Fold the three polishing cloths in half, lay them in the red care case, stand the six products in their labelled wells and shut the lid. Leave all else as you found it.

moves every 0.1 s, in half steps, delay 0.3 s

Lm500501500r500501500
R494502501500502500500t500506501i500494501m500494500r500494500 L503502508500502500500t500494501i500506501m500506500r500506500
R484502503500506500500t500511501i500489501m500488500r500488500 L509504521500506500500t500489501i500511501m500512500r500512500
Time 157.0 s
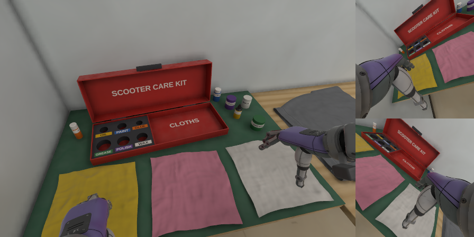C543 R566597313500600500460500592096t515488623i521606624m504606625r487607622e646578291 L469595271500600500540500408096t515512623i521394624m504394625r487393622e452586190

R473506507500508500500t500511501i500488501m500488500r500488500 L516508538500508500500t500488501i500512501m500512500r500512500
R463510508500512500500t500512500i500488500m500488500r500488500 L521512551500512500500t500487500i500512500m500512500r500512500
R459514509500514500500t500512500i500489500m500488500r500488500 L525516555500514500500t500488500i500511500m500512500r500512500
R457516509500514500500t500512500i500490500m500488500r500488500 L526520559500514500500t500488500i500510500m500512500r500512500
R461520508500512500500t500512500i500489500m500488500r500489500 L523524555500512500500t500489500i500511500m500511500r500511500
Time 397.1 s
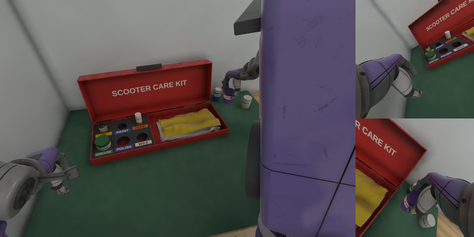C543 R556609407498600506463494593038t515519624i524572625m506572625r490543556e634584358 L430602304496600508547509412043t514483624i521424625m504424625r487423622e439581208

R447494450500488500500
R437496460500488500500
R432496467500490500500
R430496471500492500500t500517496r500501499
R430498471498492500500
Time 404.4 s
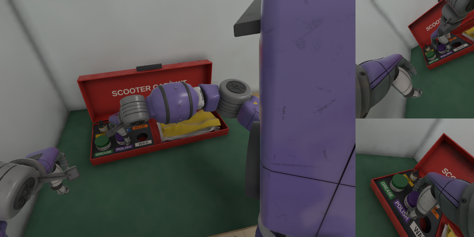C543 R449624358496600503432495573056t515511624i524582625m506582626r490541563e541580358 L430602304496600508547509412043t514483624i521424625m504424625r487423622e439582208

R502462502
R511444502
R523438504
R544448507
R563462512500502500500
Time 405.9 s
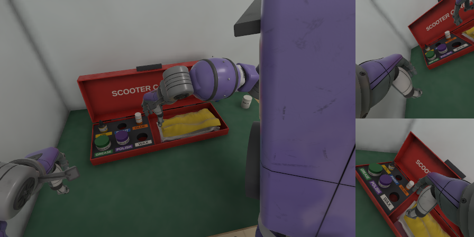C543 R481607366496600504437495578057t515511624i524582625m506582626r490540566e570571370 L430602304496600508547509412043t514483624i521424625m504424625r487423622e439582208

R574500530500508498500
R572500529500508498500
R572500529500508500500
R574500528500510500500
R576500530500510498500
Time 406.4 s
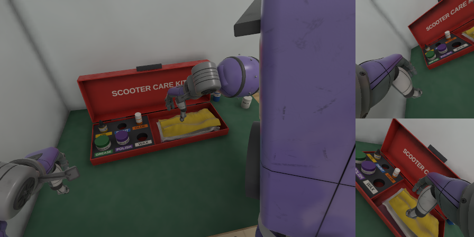C543 R501607374497600504443495582057t515511624i524582625m506582626r490540566e589573372 L430602304496600508547509412043t514483624i521424625m504424625r487423622e439582208

R574500530500510498500
R574500530500510500500e572508482
R572500531500510500500e567506479
R572500531500510498500e563508477
R570502531498510498500
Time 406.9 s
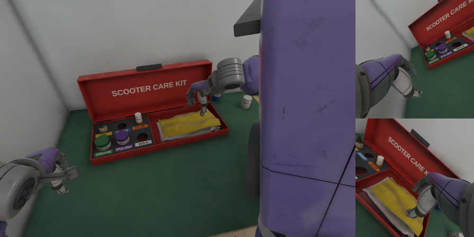C543 R520607381497600504450495587057t515511624i524582625m506582626r490540566e607576370 L430602304496600508547509412043t514483624i521424625m504424625r487423622e439582208

R572500531500510500500
R572500531500510500500
R574498530500510500500
R572500533500510500500
R571502537500510500500
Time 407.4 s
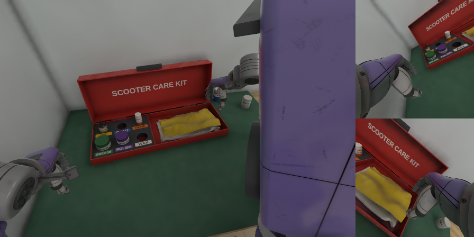C543 R539607389498600504458495591057t515511624i524582625m506582626r490540566e624579364 L430602304496600508547509412043t514483624i521424625m504424625r487423622e439582208

R566504542500510498500
R562504546500512498500
R559506551500512500500
R557508553500510500500
R555512554502510500500
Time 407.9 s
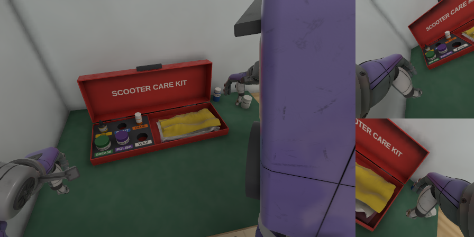C543 R557607397498600504466495594057t515511624i524582625m506582626r490540566e637583355 L430602304496600508547509412043t514483624i521424625m504424625r487423622e439582208

R556514556502508500500
R553518554500506500500
R550526544
R542534534
R530534523
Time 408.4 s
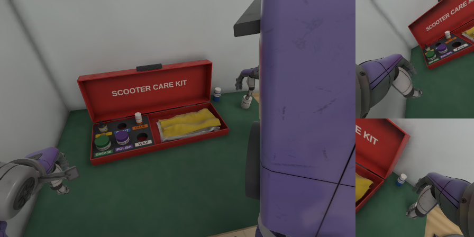C543 R573609412498600504475495597057t515511624i524582625m506582626r490540566e643585351 L430602304496600508547509412043t514483624i521424625m504424625r487423622e439582208

R521528515
R509514507
hold
hold
hold
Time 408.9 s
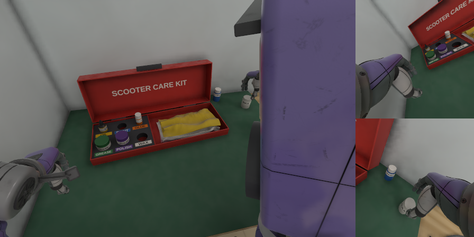C543 R583617421498600504477496597057t515511624i524582625m506582626r490540566e646586347 L430602304496600508547509412043t514483624i521424625m504424625r487423622e439582208

R500500500
R500504500
R500510500
R500516500
R500520500502500500500
R500524500
R500526498
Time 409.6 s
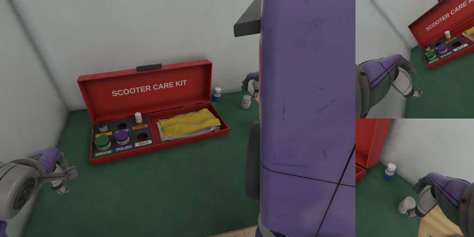C543 R583618421498600504477495597057t515511624i524582625m506582626r490540566e646587347 L430602304496600508547509412043t514483624i521424625m504424625r487423622e439582208

R500522498
R500516500
R500510500
hold
hold
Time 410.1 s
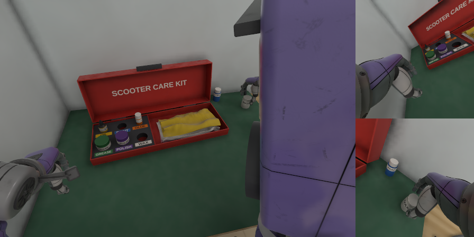C543 R583624421499600505477495597057t515511624i524582625m506582626r490540566e647587346 L430602304496600508547509412043t514483624i521424625m504424625r487423622e439582208

hold
Rt500505500i500495500m500495500
hold
Rt500505500i500495500m500495500
Rt500504500i500495500m500495500
Rt500504500i500495500m501495500
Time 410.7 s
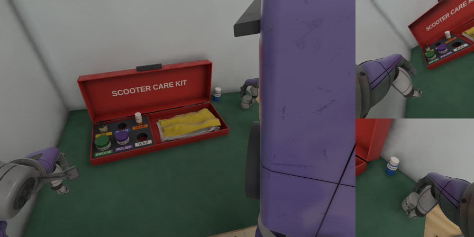C543 R583626421499600505477495597051t515513624i524579626m506580626r490540566e647587346 L430602304496600508547509412043t514483624i521424625m504424625r487423622e439582208

Rt500504500i500495500m501495500
Rt500504500i500495500m500494500
Rt500504500i500494500m500494500
Rt499500500i500497500m500499500
Rt500507499i500498499m500497499
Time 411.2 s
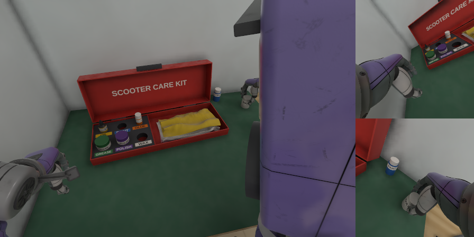C543 R583626421499600505477495597038t515519625i524572626m507572626r490540566e647587346 L430602304496600508547509412043t514483624i521424625m504424625r487423622e439582208

Rt501515497i499495498m500495497r500500497
Rt502520496i499493498m499492497
Rt502518496i499492498r500500497
Rt501518496i499491498m500491497r500500497
hold
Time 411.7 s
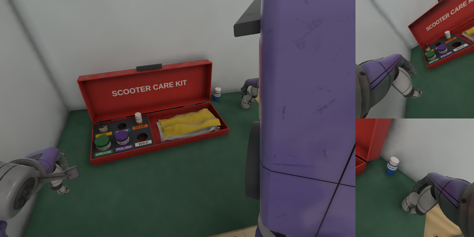C543 R583626421499600505477495597034t515521624i524569625m507570625r490540564e647587346 L430602304496600508547509412043t514483624i521424625m504424625r487423622e439582208

Rr500500497
hold
Rr500501497
hold
R500492500
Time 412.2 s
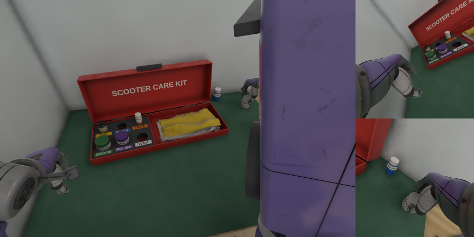C543 R583626421499600505477495597033t515521624i524569625m507570625r490540559e647587346 L430602304496600508547509412043t514483624i521424625m504424625r487423622e439582208

R500476500t502518496r500501499
R495456497
R484444490
R470444481r500501499
R456452469
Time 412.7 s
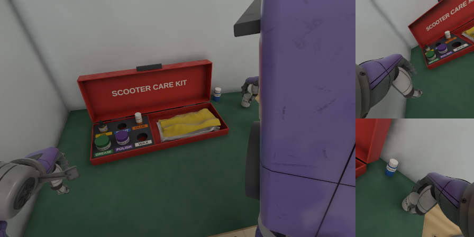C543 R583622421499600505477495597033t515521624i524569625m507570625r490542557e647587346 L430602304496600508547509412043t514483624i521424625m504424625r487423622e439582208

R451464459500498498500
R449474452500494498500
R451482447500490500500
R450486443500486500500
R450490445500484500500e491490508 Le502500500
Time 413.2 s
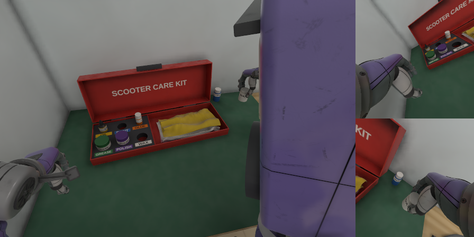C543 R574610413499600505476495597033t515521624i524569625m507569625r490543556e644586350 L430602304496600508547509412043t514483624i521424625m504424625r487423622e439582208

R449492448500482500500e487488510 Le502500500
R445492450498482500500
R440496457498484500500
R435496464500486500500
R432496469500488500500
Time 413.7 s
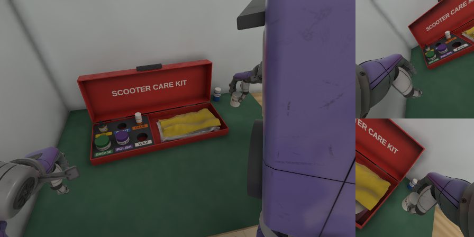C543 R561607399499600506463494593033t515521624i524569625m507569625r490543556e641584353 L430602304496600508547509412043t514483624i521424625m504424625r487423622e439581208

R432496471498488500500
R430498471498488500500
R430498471500488500500
R431496473500490502500
R431496473500490502500
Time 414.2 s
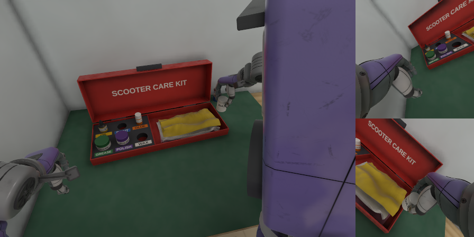C543 R544606390498600505452495588033t515521624i524569625m507569625r490543556e630582361 L430602304496600508547509412043t514483624i521424625m504424625r487423622e439581208

R431498473500490500500
R431498473500490500500
R431498473500492500500
R431500473500492500500
R431500473500490502500
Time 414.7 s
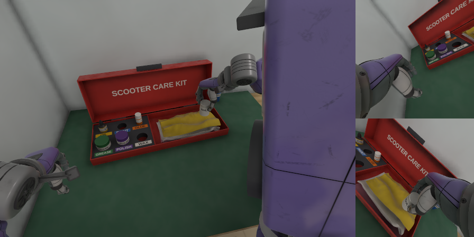C543 R525606383498600505444495583033t515521624i524569625m507569625r490543556e614581368 L430602304496600508547509412043t514483624i521424625m504424625r487423622e439581208

R433500473500490502500
R431500473500492500500
R431500475500492500500
R429502475500492500500
R431504477500492502500
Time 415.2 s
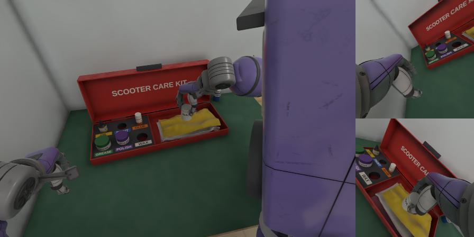C543 R507606376497600504437495578033t515521624i524569625m507569625r490543556e597580372 L430602304496600508547509412043t514483624i521424625m504424625r487423622e439581208

R429506475500490502500
R429508477500492502500
R429510477500492500500
R431512477500492500500e451448484
R431514477498492502500
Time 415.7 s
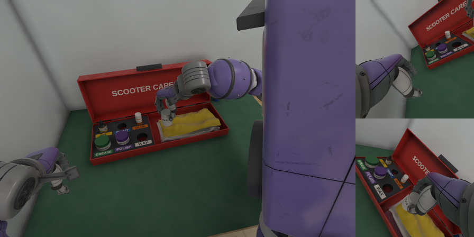C543 R488606369496600504432495573033t515521624i524569625m507569625r490543556e579579372 L430602304496600508547509412043t514483624i521424625m504424625r487423622e439581208

R439518484498494502500
R447532486
R462536492
R475532496498500502500
R488522500
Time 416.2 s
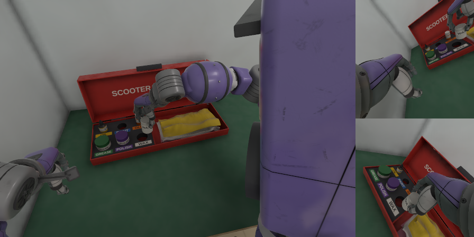C543 R471611364496600503427496568033t515521624i524569625m507569625r490543556e564573368 L430601304496600508547509412043t514483624i521424625m504424625r487423622e439582208

R496510501
hold
hold
hold
R500502500
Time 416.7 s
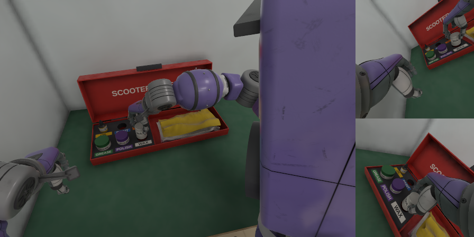C543 R466617363496600502427495568033t515521624i524569625m507569625r490543556e559577367 L430602304496600508547509412043t514483624i521424625m504424625r487423622e439582208

R500506500
R500510500
R502510502
R502510502
R500512500
R500512498
R500512498
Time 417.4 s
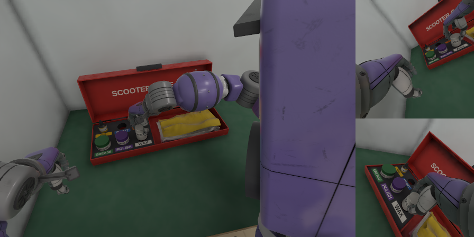C543 R466619363495600502427495568033t515521624i524569625m507569625r490543556e559578367 L430602304496600508547509412043t514483624i521424625m504424625r487423622e439582208

R500512500
R500512500
R500512500
R500510500
R500512500
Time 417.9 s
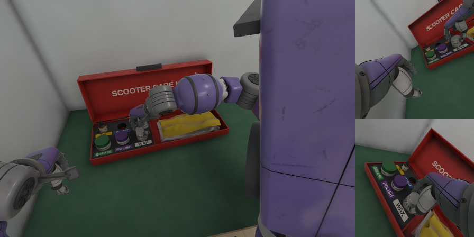C543 R466622363495600502427495568033t515521624i524569625m507569625r490543556e559580368 L430602304496600508547509412043t514483624i521424625m504424625r487423622e439582208

R500510500
R500508500
R500506500m499492498
hold
R500500500
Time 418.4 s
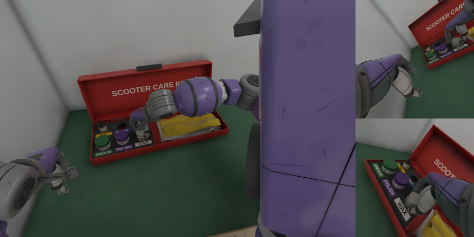C543 R466625363495600502427495568033t515521624i524569625m507569625r490543556e559581368 L430602304496600508547509412043t514483624i521424625m504424625r487423622e439582208

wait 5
Rt501510498i499495499m500495499
Rt500501500i500499500m500499500
Rt500499500i500501500m500501500
Rt500499500i500502500m500502500
Rt500498500i500502500m500502500
Rt500498500i500503500m500503500
Rt500494500i500507500m500508500r500499503
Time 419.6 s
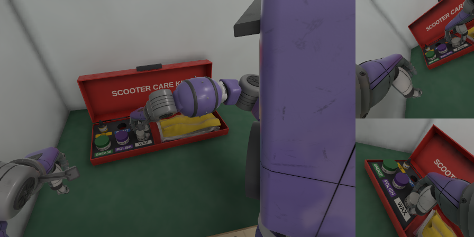C543 R466625363495600502427495568036t515520625i524571625m506571626r490543556e559581368 L430602304496600508547509412043t514483624i521424625m504424625r487423622e439582208

Rt500496500m500507500r500499505
Rr500499505
Ri500502500r500499506
Rr500499505
Rr500499504
hold
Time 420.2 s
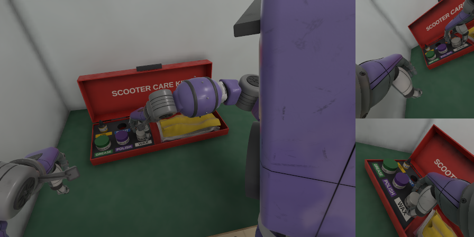C543 R466625363495600502427495568050t515515625i524578625m506579626r490542560e559581368 L430602304496600508547509412043t514483624i521424625m504424625r487423622e439582208

hold
R500484500
R502464500
R508446501
R519440503t500503500i500497500m500497500
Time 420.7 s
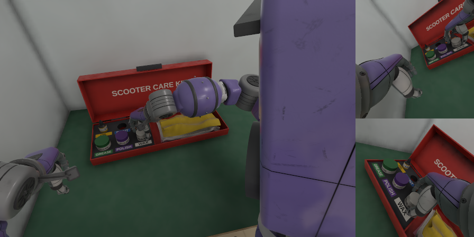C543 R466625363496600502427496568050t515514625i524579625m506580626r490540566e559581368 L430602304496600508547509412043t514483624i521424625m504424625r487423622e439582208

R538446508i500498500m500498500
R555462513502502500500t500509499i499496500m500495499r500500498
R564474518502506500500t500501500i500499500m500499500r500500501
R570482519502508500500t500506499i500496499m500496499r500500499
R570488519502510500500t500498500i500499500m500499500r500500501
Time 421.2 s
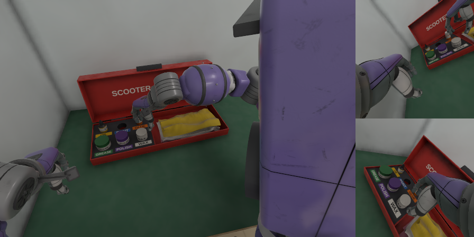C543 R472611364495600502427495568046t515517625i524577625m506577626r490540566e563575368 L430602304496600508547509412043t514483624i521424625m504424625r487423622e439582208

R570490521502510502500
R571492523504510501500m500501500
R571494523504512501500
R569496523504512499500
R567498525502510502500
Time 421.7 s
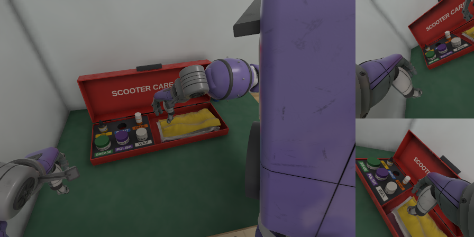C543 R490607370494600505433492574041t515519624i524575625m506574625r490540566e579574372 L430602304496600508547509412043t514483624i521424625m504424625r487423622e439582208

R568498529502510502500
R568500529502510502500
R568502529504510499500e565504489
R568502531504510501500e566504485
R566500534504510501500
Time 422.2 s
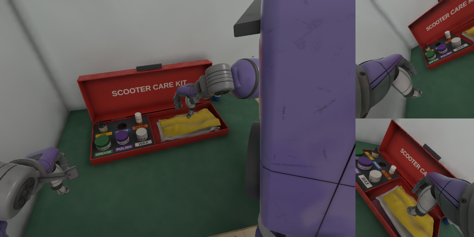C543 R508606376493599509440489580042t515518624i524575625m506575625r490540566e597575372 L430602304496600508547509412043t514483624i521424625m504424625r487423622e439582208

R566502534502510502500
R564502534502510502500
R564502534504510501500
R565502536504510501500
R563502536504510501500
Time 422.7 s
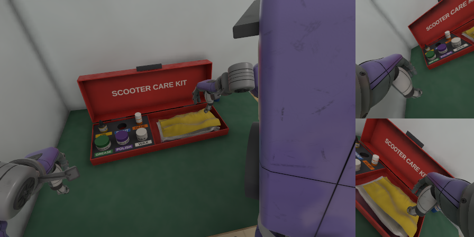C543 R525607385493599513448485584042t515518624i524575625m506575625r490540566e614578368 L430602304496600508547509412043t514483624i521424625m504424625r487423622e439582208

R563504538505512503500
R561504541505514503500
R558504543504514501500
R553504548506514501500
R543506554506516501500
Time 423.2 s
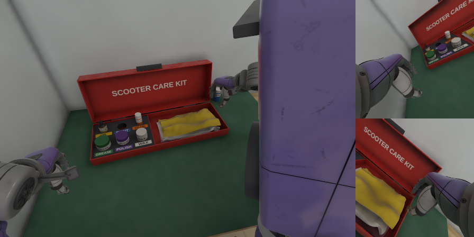C543 R542608395492598517457481588042t515518624i524575625m506575625r490540566e630582361 L430602304496600508547509412043t514483624i521424625m504424625r487423622e439582208

R534508561507516503500
R523510567504514501500
R511512569504512501500
R495510570e477494520
R483510568e467490524
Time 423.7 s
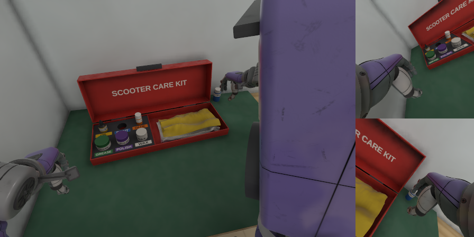C543 R554609409493597523470476592042t515518624i524575625m506575625r490540566e637585356 L430602304496600508547509412043t514483624i521424625m504424625r487423622e439582208

R476512565
R477516558
R485516543
R492514528
R496510513
